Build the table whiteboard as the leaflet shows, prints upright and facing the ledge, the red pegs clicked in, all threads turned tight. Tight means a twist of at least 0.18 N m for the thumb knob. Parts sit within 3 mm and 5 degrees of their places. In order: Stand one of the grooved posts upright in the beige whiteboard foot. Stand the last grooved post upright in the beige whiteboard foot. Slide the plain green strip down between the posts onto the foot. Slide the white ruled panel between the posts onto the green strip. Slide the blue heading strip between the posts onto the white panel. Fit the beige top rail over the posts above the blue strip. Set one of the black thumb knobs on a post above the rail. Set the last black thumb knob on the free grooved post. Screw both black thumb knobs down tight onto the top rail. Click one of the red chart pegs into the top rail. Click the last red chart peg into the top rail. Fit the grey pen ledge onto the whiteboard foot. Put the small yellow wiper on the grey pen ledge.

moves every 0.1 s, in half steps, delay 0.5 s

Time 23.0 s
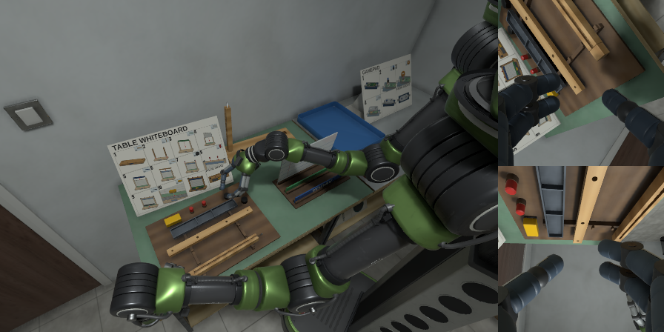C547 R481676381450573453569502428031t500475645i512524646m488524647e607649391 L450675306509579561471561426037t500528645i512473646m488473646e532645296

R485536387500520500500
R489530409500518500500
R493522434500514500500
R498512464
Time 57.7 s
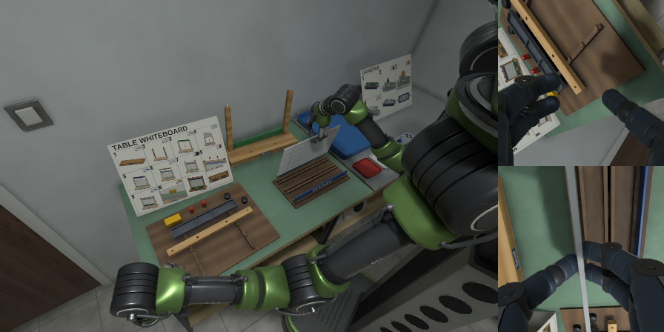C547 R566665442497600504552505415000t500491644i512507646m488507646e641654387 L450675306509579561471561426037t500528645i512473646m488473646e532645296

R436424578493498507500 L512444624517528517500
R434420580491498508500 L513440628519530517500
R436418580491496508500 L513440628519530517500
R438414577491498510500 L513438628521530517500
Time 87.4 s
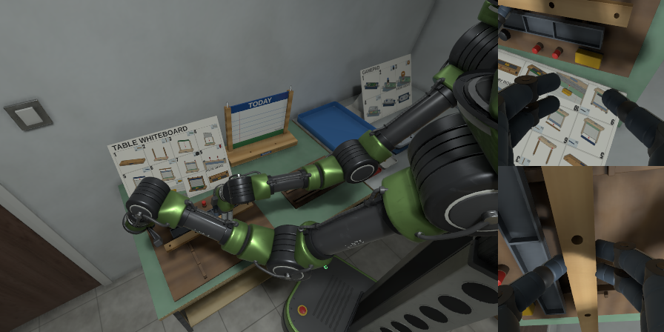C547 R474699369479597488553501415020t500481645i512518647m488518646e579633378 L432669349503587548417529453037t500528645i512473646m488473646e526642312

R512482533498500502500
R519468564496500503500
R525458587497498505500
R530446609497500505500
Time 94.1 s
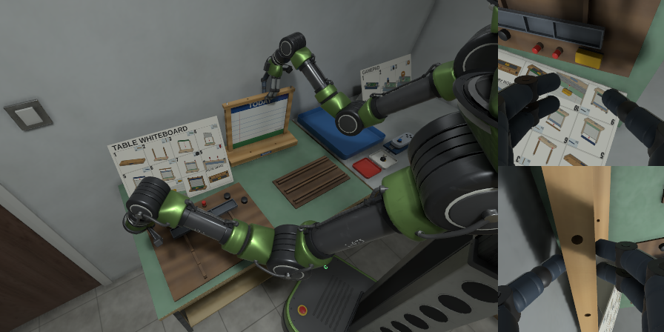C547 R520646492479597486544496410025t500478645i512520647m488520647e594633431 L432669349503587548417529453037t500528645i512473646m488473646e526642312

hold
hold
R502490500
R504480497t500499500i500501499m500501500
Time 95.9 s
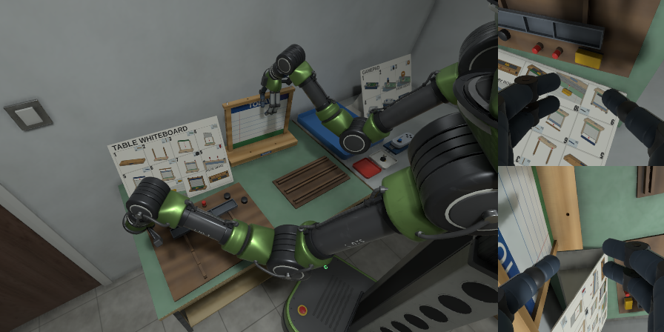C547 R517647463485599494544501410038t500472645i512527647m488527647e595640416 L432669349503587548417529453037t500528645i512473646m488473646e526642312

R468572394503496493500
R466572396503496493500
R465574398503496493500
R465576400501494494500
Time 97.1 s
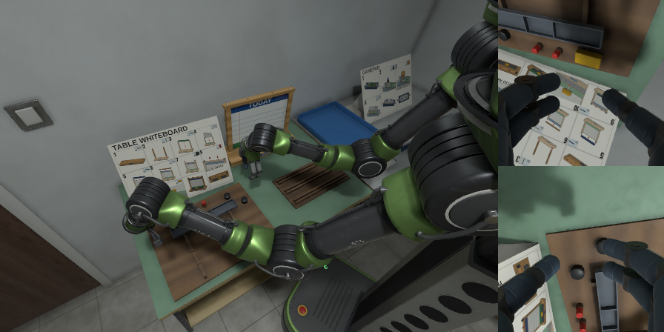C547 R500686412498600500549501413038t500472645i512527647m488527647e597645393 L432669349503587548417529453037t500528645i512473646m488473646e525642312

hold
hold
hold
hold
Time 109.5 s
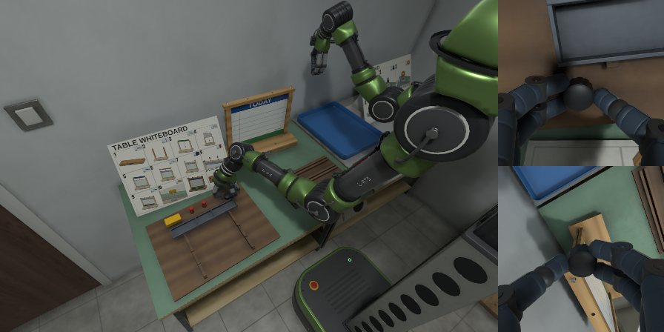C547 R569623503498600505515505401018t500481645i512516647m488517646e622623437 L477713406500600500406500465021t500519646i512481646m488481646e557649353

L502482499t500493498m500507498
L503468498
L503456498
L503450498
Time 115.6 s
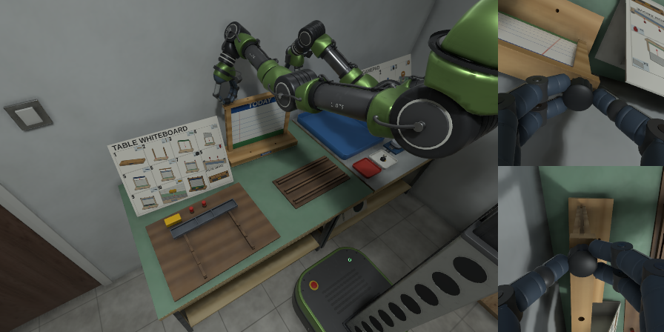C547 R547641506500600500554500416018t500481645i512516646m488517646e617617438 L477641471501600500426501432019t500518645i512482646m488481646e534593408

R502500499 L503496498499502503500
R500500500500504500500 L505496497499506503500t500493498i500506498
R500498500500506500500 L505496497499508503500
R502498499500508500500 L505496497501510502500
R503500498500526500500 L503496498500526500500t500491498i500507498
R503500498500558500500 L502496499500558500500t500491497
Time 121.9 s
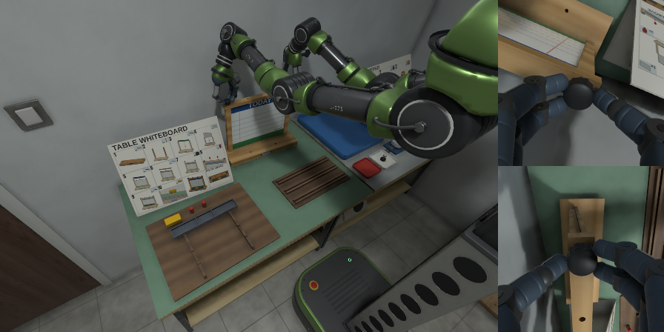C547 R547641506505600492551491414022t500480646i512519647m488518647e615612441 L477641471506600506427509432020t500518646i512480647m488482647e533594407

R506496499502614499500i500493498m500493498 L503498501501614502500t500487495
R506496499502612499500 L503496501501612502500t500491497i500506498m500508497
R508496498502606499500t500507498i500494499m500495499 L503496501501606502500t500494498i500504499m500506498
R505496497502584499500t500502499i500498499m500498499 L503496501501582502500t500498500i500502500m500502500
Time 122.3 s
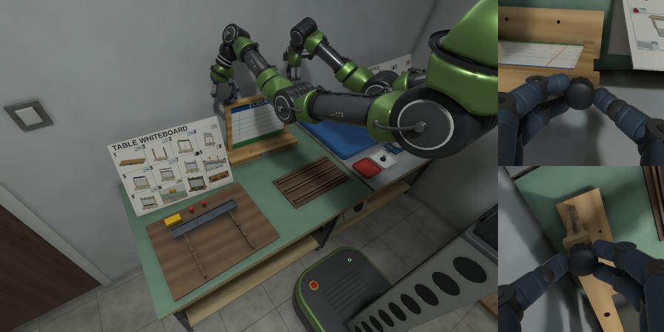C547 R547641506501600491512490401019t500481645i512518646m488517646e613610441 L477641472509600503406509468018t500518645i512482647m488483647e534601404

Rt500499500i500501500m500501500 L502496499500550500500t500501500i500499500m500499500
R503498498500494500500t500498500i500502500m500502500 L502498496500494500500t500502500i500498500m500498500
R504498500500442500500t500497500i500504500m500503500 L502498496500444500500t500503500i500497500m500497500
R503498501498408501500t500497500m500503500 L504498495500406500500t500503500i500496500m500496500
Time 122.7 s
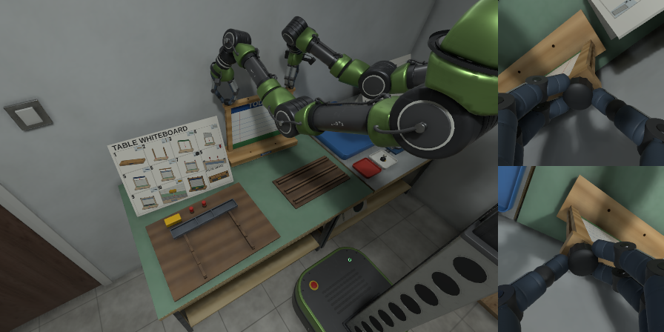C547 R547641506496600492449491414019t500481645i512518646m488517646e608603442 L477641472508600497406509532017t500517645i512482646m488483647e535609399

R503498501500392500500t500498500m500503500 L504496495500390500500
R501498502500388500500m500503500 L502496496501386502500t500502500i500499500m500497500
R500498500501386502500t500499500 L502498496499386503500
R500498500501386502500 L501498495499386503500t500501500
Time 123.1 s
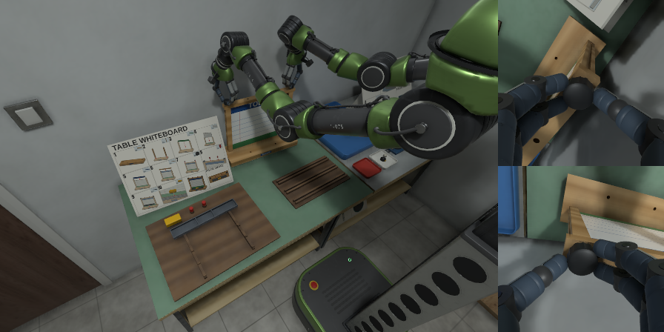C547 R547641506495600494432492427023t500479645i512520647m488518647e606596444 L477641472508600495415509552021t500519645i512480647m488481647e535612397

R501498497501390502500 L503498493498390501500t500501500
R501498497501408502500 L504496495500408500500t500501500
R502498499500432500500t500504500i500496500m500496500 L504496495500432500500t500496500i500504500m500506499
R502498499t500510500i500495500m500495500 Lt500495500i500505500
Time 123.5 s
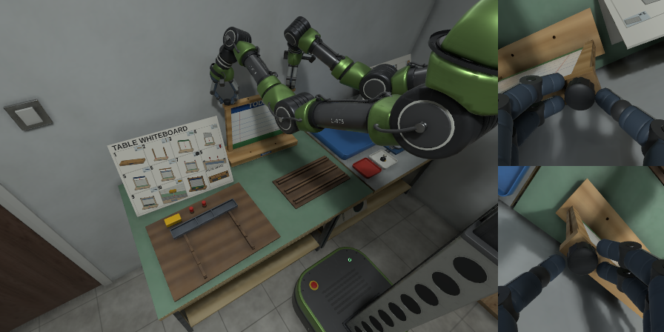C547 R547641506500600491485491402028t500477645i512522647m488522647e609605441 L477641472509600501401509494028t500522645i512477647m488477647e535607401

R503498498500488500500t500505500i500495500m500495500 L502498496500488500500t500495500i500505500m500506500
R503498498500504500500t500505500i500495500m500495500 L503498498500504500500i500505500m500505500
R503498498500514500500t500503499i500497499m500497499 L503496498500514500500t500499500i500501500m500501500
R503500498500544500500t500508497i500494498m500494498 L503498498500544500500t500494498i500503499m500504498
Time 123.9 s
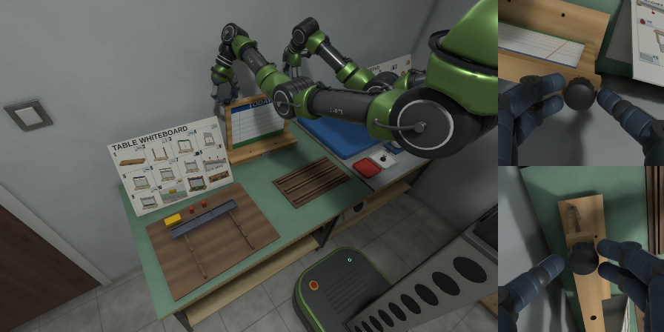C547 R547641506504600492543491410029t500476645i512522647m488522647e614611441 L477641471507600506421509439029t500523646i512477647m488477647e534598406

R505500497500576500500t500513494i500491496m500490496 L502498499500576500500t500489496i500507497m500507497
R506498499501600502500t500511496i500492497m500492497 L503498501500600500500t500486494i500510496m500510496
R506498499503610501500t500507497i500493498m500494498 L503496501501610502500
R506496499502614499500 L503496501501614502500t500487495m500510497
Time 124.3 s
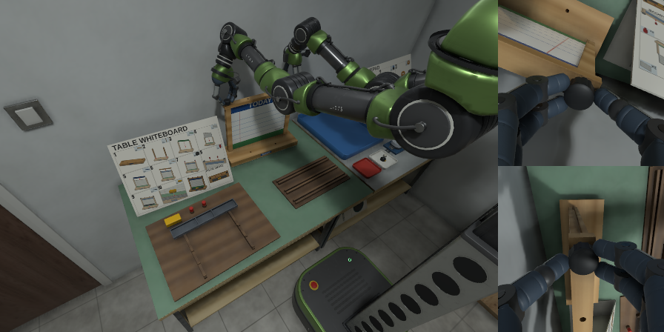C547 R547641507505600492551491414021t500481646i512519647m488519647e615612441 L477641471507600506427509432021t500520646i512482647m488482647e533594407

R506496499502614499500 L503496501501614502500
R505496497500612500500t500509497m500493498 L503496501501614502500
R505496497502606499500t500507497i500494498m500495498 L503496501501608502500t500491497i500507498m500508498
R505496497502582499500t500503499i500498499m500498499 L503496501501584502500t500497499i500502499m500503499
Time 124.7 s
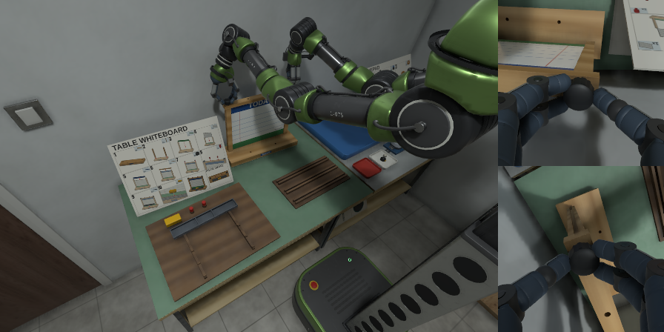C547 R547641506501600491512491401018t500483645i512518646m488518646e613610441 L477641472509600503406509468018t500518645i512483646m488482646e534601404

R505496497502550499500t500499500i500501500m500501500 Lt500501500i500499500m500499500
R503496498500494500500t500498500i500503500m500503500 L503496498500492500500t500502500i500498500m500498500
R503498498498444501500t500497500i500504500m500504500 L502496496500442500500t500503500i500497500m500496500
R503498501498408501500t500497500 L504496495500408500500i500497500
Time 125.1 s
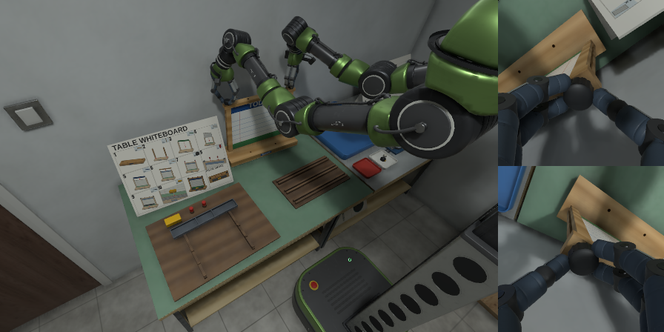C547 R547641506496600492449491414018t500482645i512518646m488517646e608602442 L477641472509600497406509532018t500518645i512483646m488482647e535609399

R503498501500392500500 L503498493500392500500
R503498501500386500500 L502498496501386502500t500502500i500498500
R502500499501386502500t500499500m500501500 L502498496499386503500m500499500
R502500499501386502500 L502496496498386501500
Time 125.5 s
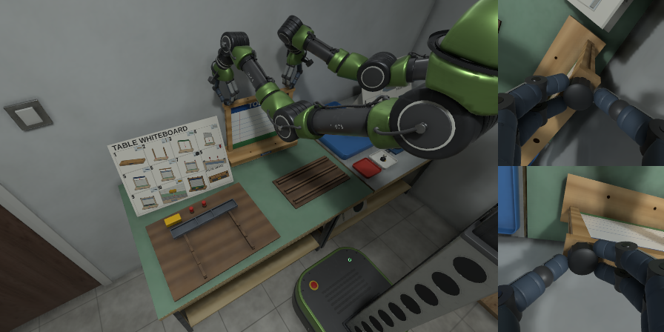C547 R547641506494600494432492427023t500480645i512520647m488519646e606596444 L477641472508600495415509551023t500520645i512481647m488480647e535612397

R499498498501390502500t500499500 L504496495498390501500
R499496498501408502500 L503496493498408501500
R502498499501432502500 L503498493499432503500
R503498498501460502500i500501500 L504498495500460500500
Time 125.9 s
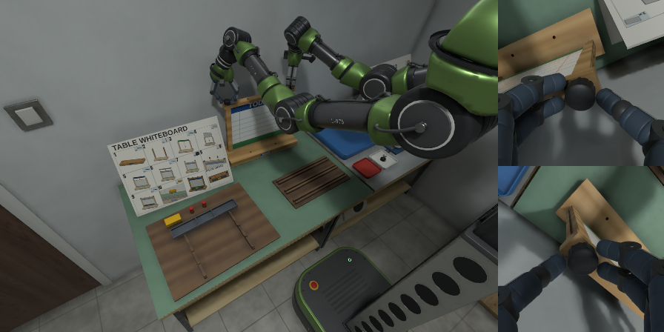C547 R547641506499600491485491402027t500477645i512522646m488522646e609605441 L477641472509600501401509494028t500523645i512478647m488478647e535607401

hold
L502496496500494500500
hold
hold
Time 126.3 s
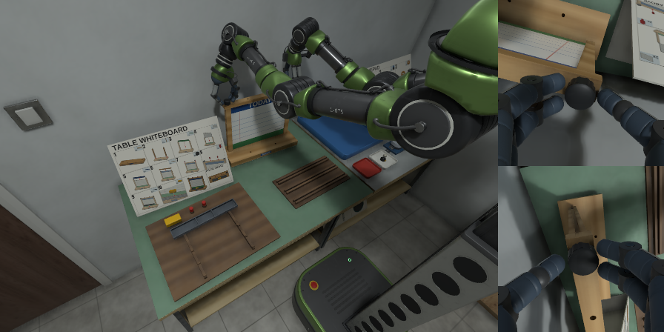C547 R547641506504600492543491410029t500476645i512522646m488522646e614611441 L477641471507600505421509439029t500524645i512478647m488477647e534597406

hold
R503498498499504498500t500507500i500492500m500492500 L503500498500504500500t500492500i500505500m500506500
R504500500499508498500t500501500i500499500m500499500 L503500498500508500500t500491500
R504500500500510500500t500505499i500495499m500496499 L503500498500510500500t500495500i500505500
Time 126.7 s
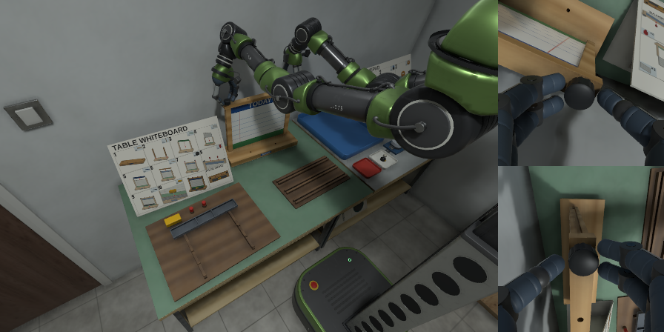C547 R547641506505600493554491416029t500476645i512523647m488522646e615612441 L477641471506600506430509429029t500524645i512478647m488477647e533594407

R504500500500516500500t500504500i500495500m500495500 L503500498500516500500t500501500i500501500m500506500
R504498500500544500500i500495500m500496500 L503500498502542499500t500496498i500504498m500504498
R504498500500576500500t500501500i500499500m500500501 L504498500502574499500t500490496i500508497m500506497
R504498500502600499500t500505498i500497498m500497498 L503498501500600500500t500489496i500507498
R505500497502610499500t500510496i500493497m500493497 L501498502501610502500
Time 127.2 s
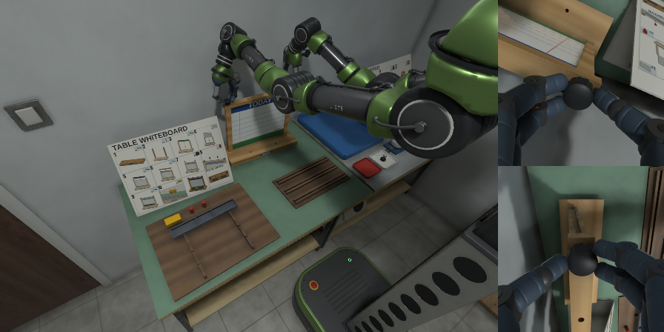C547 R547641506505600492552491415023t500479645i512520647m488519646e615612441 L477641471506600506428508431020t500518646i512480647m488481647e533594407

R506498499502614499500t500511495i500491496m500491496 L501496502501614502500t500491497
R505498497502614499500t500512496i500490497m500491497 L503496501501614502500i500507498
R505496497502614499500t500511496 L503496501501612502500m500506498
R505496497502606499500t500508497i500493498m500493498 L503496501501606502500t500493498i500506499m500505499
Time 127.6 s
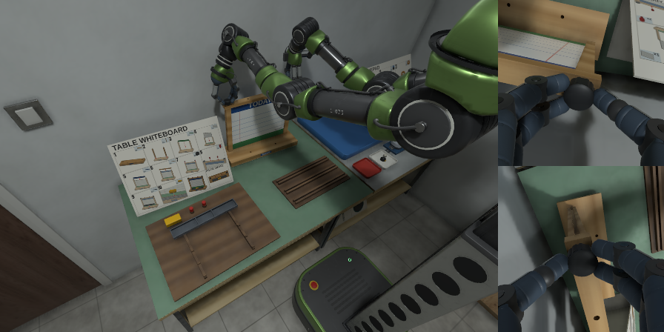C547 R547641506503600491526490404020t500481645i512518647m488518647e614611441 L477641472509600504412510453018t500518645i512481646m488483646e534598405

R505496497502584499500t500503499i500498499m500498499 L504496500501582502500t500498500i500502500m500502500
Rt500499500i500501500m500501500 L503496498501550502500t500501500i500499500m500499500
R504496500500494500500t500498500i500502500m500502500 L502498496500494500500t500502500i500498500m500498500
R503498501500442500500t500497500i500503500m500503500 L502498496500444500500t500503500i500496500m500496500
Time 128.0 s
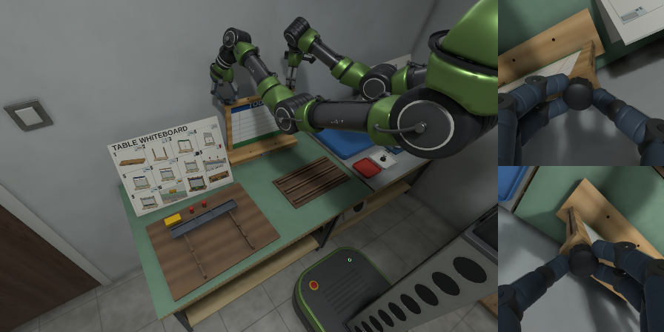C547 R547641506497600491463491408018t500482644i512518646m488517646e609605441 L477641472509600498402509516018t500517645i512481646m488483646e535608401

R503498501498408501500 L502498496502408499500
R503498501500392500500 L504498495500392500500i500498500
R502498499501388502500t500499500i500501500m500502500 L502496496500388500500
R502498499501386502500t500498500i500501500 L504496495498386501500t500502500m500499500
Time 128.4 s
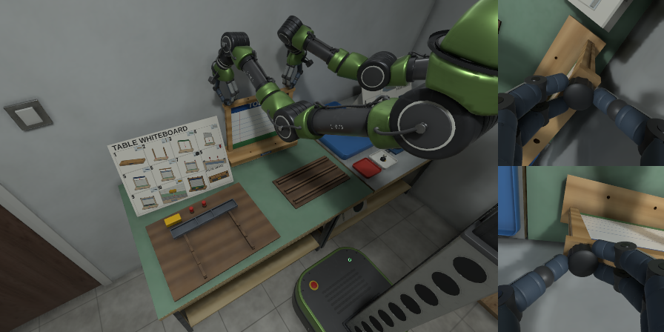C547 R547641506494600494427492432020t500481645i512519646m488518646e606596444 L477641472507600495418509556021t500519645i512480647m488482647e535612397

R502498499501386502500i500502500m500502500 L501496495498386501500
R500498500500388500500 L503498493498390501500t500502500m500499500
R499498498501408502500t500499501 L504498495499410503500
R502498499501432502500t500502501i500496501m500497501 L504496495499434503500t500496500i500505500m500504500
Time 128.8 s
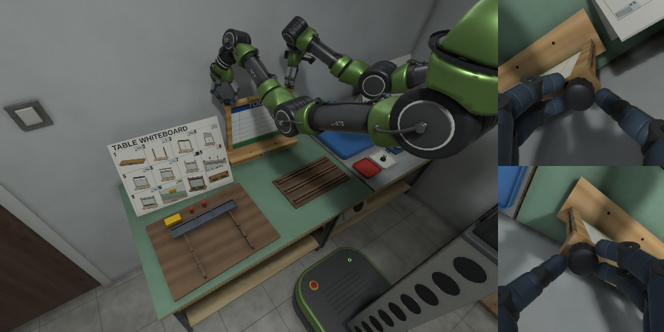C547 R547641506498600491469491406025t500478645i512521646m488520646e608603442 L477641472510600499401510510026t500521645i512477647m488479647e535609400

Rt500507501i500493501m500494501 Lt500495500i500506500m500505500
R503498498500488500500t500504499i500497499m500497499 L502496496500488500500t500495500m500505500
R502500496500502500500t500503500i500497500m500497500 L502498496500502500500t500495500i500506500m500505500
R503500498500514500500t500503499i500497499m500498499 L502498499500514500500t500498499i500502499m500502499
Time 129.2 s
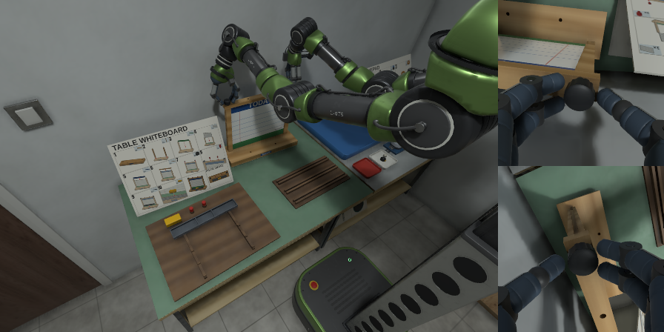C547 R547641506504600491532490406029t500477645i512523646m488522646e613610441 L477641471508600505415510449029t500523645i512477647m488478647e534600405

R503498498500544500500t500508498i500493499m500494499 L502498499500544500500t500493497i500505498m500505498
R506498499500576500500t500512496i500490497m500490497 L503498501500576500500t500489495i500509496m500509496
R506498499500600500500t500513495i500489496m500489496 L503498501500600500500t500487495i500510496m500510496
R506498499500612500500t500513495 L503498501500610500500
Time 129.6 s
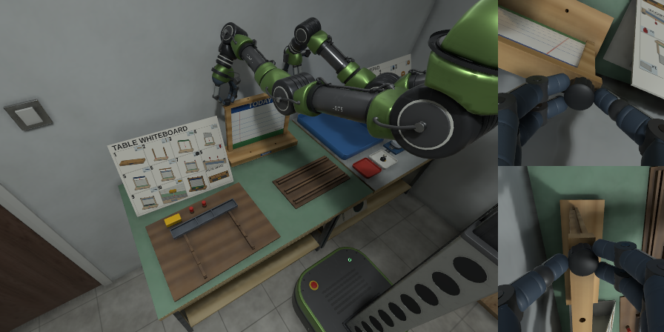C547 R547641507505600493552491415022t500480646i512519647m488519647e615612441 L478641471506600506427509432021t500519646i512482647m488481647e533595407

R506498499502614499500 L502496499501612502500
R505496497502614499500 L503496501501614502500i500509497
R505496497502612499500 L503496501501612502500
R505496497502608499500t500509497i500492498m500492498 L503496501501606502500t500491497i500507498m500507498
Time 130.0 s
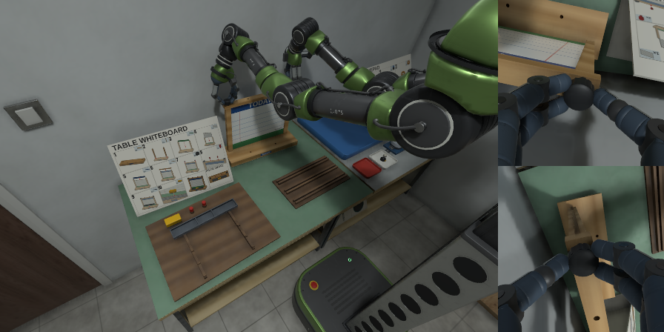C547 R547641506503600491527491404019t500482645i512517647m488518647e614611441 L477641472508600504412509454018t500518645i512483646m488482646e534599405

R505496497502584499500t500503499i500497499m500497499 L504496500500582500500t500497499i500502499m500502499
R505496497502550499500t500499500i500501500m500501500 L504496500500550500500t500501500i500499500m500499500
R504498500500492500500t500498500i500502500m500502500 L503496498500494500500t500502500i500498500m500498500
R503498501498442501500t500497500i500504500m500503500 L502496496502444499500t500503500i500497500m500497500
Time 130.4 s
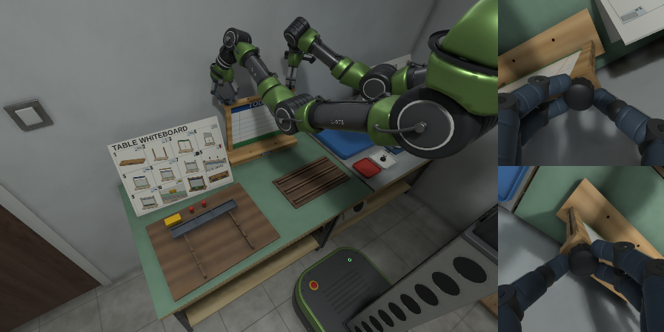C547 R547641506497600491463491408018t500482645i512517646m488518646e609605441 L477641472509600498402509517017t500518645i512483646m488483646e535608401

R503498501498406501500i500504500m500504500 L502496496502408499500t500503500i500497500m500497500
R503498501500392500500t500498500m500502500 L501498495500392500500
R502498499501388502500i500502500m500502500 L502498496498386501500i500498500
R500498500501386502500t500499500 L504498495498386501500t500501500i500498500m500499500
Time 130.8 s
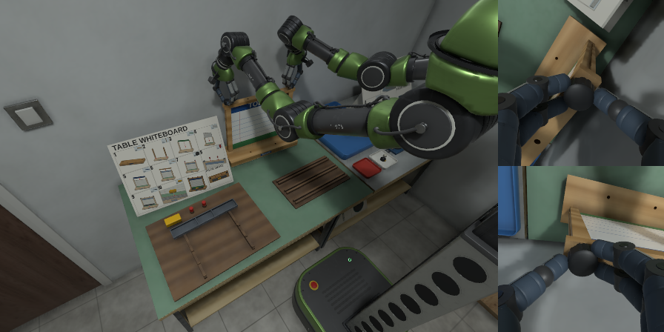C547 R547641506494600494427492432021t500480645i512518647m488519647e606596444 L477641472507600495418509557020t500519645i512482646m488481646e535612397

R502498499501386502500t500499500 L504496495499386503500t500501500m500499500
R502498499501390502500 L503496493499390503500
R501498497501408502500 L503498493499408503500
R502498499500432500500 L501496495498432501500t500501500
